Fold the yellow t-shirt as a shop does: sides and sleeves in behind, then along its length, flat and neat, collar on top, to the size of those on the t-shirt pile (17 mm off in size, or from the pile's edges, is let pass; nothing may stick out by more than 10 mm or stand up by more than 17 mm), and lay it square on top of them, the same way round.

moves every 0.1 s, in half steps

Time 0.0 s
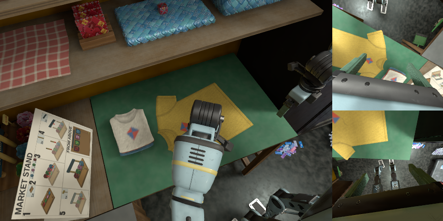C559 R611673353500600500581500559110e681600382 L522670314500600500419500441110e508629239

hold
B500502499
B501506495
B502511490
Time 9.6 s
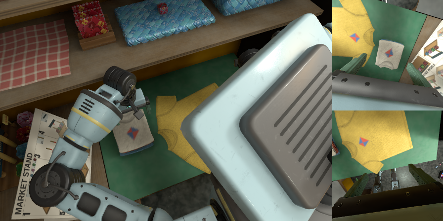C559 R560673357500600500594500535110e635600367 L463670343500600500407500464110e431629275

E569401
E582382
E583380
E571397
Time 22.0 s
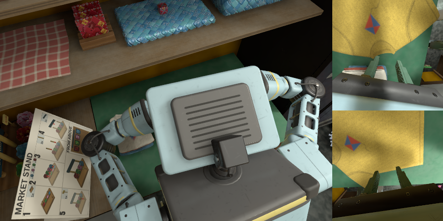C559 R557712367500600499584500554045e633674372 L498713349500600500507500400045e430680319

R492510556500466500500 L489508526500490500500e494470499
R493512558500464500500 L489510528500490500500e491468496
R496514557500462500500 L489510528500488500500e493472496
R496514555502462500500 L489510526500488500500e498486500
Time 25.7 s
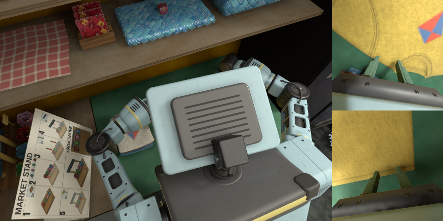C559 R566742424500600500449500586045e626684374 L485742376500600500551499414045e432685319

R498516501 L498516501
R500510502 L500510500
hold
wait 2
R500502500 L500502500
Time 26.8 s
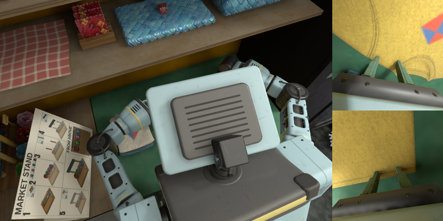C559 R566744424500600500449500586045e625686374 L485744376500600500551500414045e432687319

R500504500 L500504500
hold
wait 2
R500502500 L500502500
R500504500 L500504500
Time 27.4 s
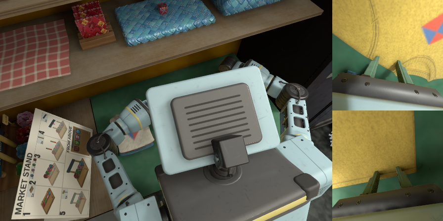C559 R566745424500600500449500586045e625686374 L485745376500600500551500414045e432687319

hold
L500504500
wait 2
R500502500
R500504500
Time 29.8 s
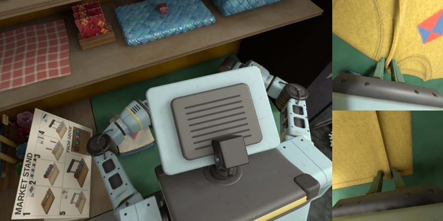C559 R566745424499600500449499586027e625686374 L485745376501600500550500414017e432687319

L498504501500500502510
hold
hold
L500504500
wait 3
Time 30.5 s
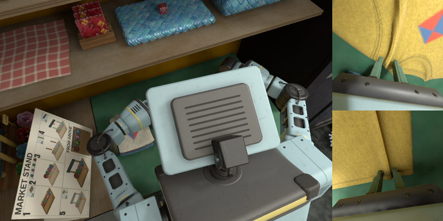C559 R566745424499600500449499586027e625686374 L485745376500600500550500414027e432687319

R500506500500500500490 L500504500500500500490
R500506500500500500490
R502506500500500498491
hold
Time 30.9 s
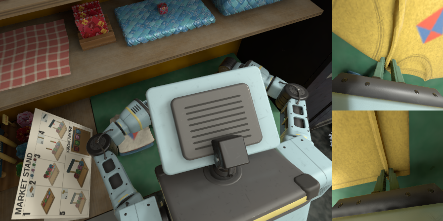C559 R566745424500600501449499586010e625686374 L485745376500600500550500414018e432687319

R502506500498500500509
hold
hold
hold
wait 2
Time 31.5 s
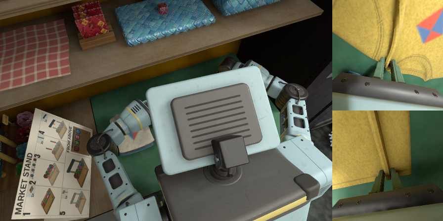C559 R566745424500600500449500586019e625686374 L485745376500600500550500414018e432687319

R500506500500500500491 L498504500500500500491
R500506500500500500491 L498504500500500500491
R502506500500500500494 L500504502498500500495
R502506500500500500495
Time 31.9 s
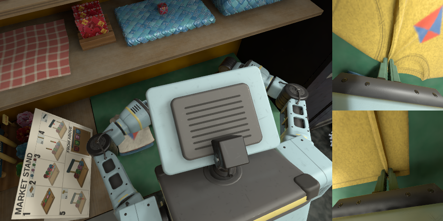C559 R566745424499600500449499586004e625686374 L485745376500600500550500414004e432687319

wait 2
L498504500
hold
R500506500498500500490
hold
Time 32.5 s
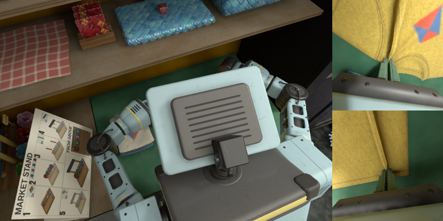C559 R566746424499600500449500586003e625686374 L485745376501600500550500414004e432687319

hold
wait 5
R502502500502500500500 L498500500501498502500
R502496500 L498496500
R500486502504500501500 L498486501503500503500
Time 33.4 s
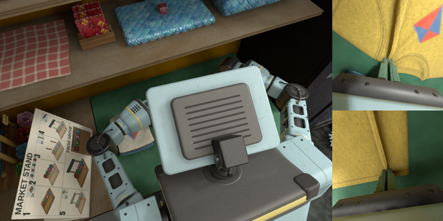C559 R566745424499600501449499586003e626686374 L485744376499600501551501414004e432687319

R500476502505500503500 L498476501505500503500
R500468502507500504500 L498468501507500504500
R500466502507500504500 L498466501507500504500
R500466502507500504500e515480498 L498466501507500504500
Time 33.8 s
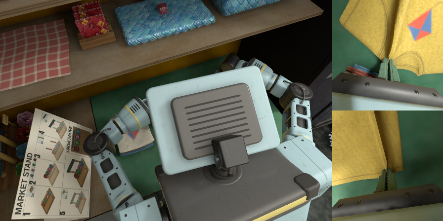C559 R565738425496600506449493586003e628684373 L484737376497600506551507414004e431683319

R500466502509500504500 L498468501507500506500
R498468501507500504500 L500470502507500506500
R500472502505500503500 L500472502505500503500
R500480502503500503500 L498480500503500503500
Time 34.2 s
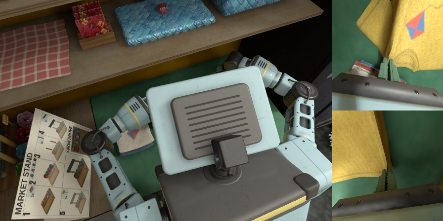C559 R565731425494599511450487585003e631681372 L484731377494599511550513414004e430680319

R500488502503500503500 L498488500504500501500
L500496500502500500500
R500498500
hold
hold
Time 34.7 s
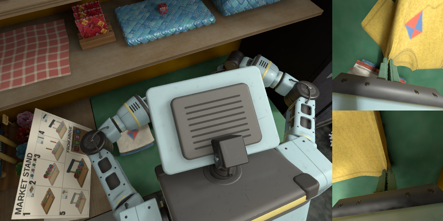C559 R565730425493599512450486585003e632680372 L484730377493599512550514415004e430679319

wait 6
R500498502502500500500 L500498502502500500500
R497496503 L497494503
R497490505505500503500 L495490505503500503500
R494484507507500504500 L494486507507500506500
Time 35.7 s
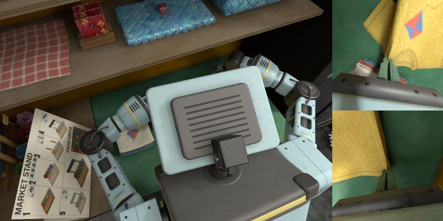C559 R565729426491599515450483585003e632680372 L483728377492599514550516415004e429678319

R493478511509500504500 L494478509511498507500
R492474515513500507500 L493474513513498507500
R489470518514500510500 L490470516512500509500
R489466520516498510500 L489464518514500510500
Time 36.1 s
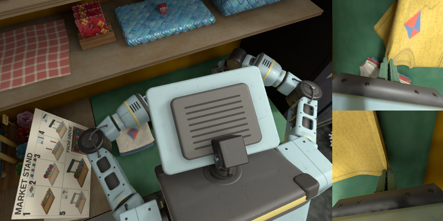C559 R562723429485596523451472583003e633679372 L481722380486596523549527417004e429675319

R486460523518498511500 L487458519520498511500
R483454525521500514500 L484454521521498514500
R483452525521500514500 L484452523521500514500
R483452525521498514500 L486454523521500514500
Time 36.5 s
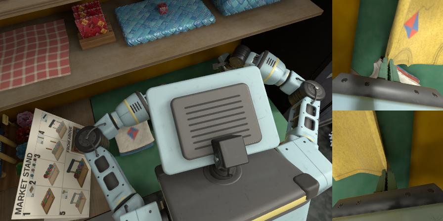C559 R559713435476590537454456577003e635678371 L478712385477590538546544423004e429669318

R483452527521498514500 L484454523521498514500
R483452527521500514500e507488498 L484452523521498514500e502468499
R483452527523500514500 L484452523521498514500
R483454525523498514500 L484452523521498514500
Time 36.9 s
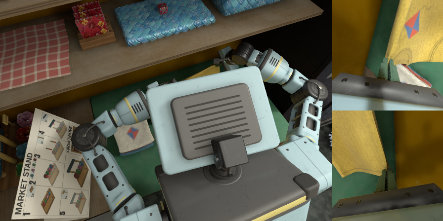C559 R555702440467579551459439568003e636676370 L475702390468580551542561432004e429663318

R483454527522498512500 L484454523521500514500
R485452527522498512500 L486452523521500514500
R483452527521498514500 L484452523521498514500
R483452527521500514500 L486452523521498516500
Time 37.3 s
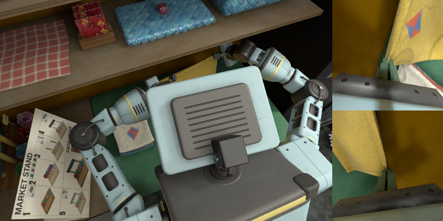C559 R551692446459567562465426557003e637675370 L471691395460567563535574443004e429658318

R483454527521500514500 L486452523521498516500
R483452525523498514500 L484452523521500514500
R483452525523498514500 L484452523521500514500
R483452525521500514500 L484452523521498514500
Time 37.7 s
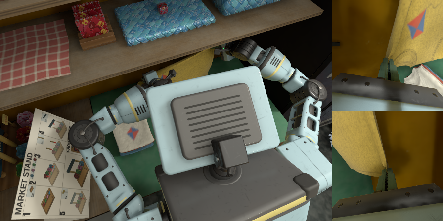C559 R548681452453551572473414543003e636676371 L468681400453551572527586456004e430654317

R483452527521500514500 L484454523521498514500
R483454527521500514500 L484454523521500514500
R483454527521498514500e491500504 L484452523521500514500
R483452525521498514500e491500504 L484452523521498514500
